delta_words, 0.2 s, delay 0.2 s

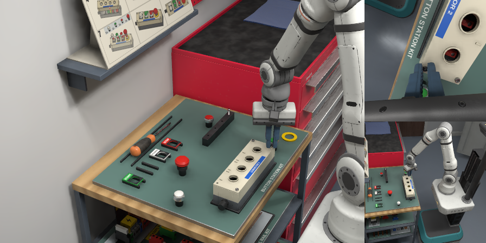R 221 910 1290, 0 100 1, -100 0 7, 7. Base. Camera 1799, -2 54 84, 100 3 0

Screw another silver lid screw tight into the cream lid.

R right 0 cw 52 tipleft 1 close 7
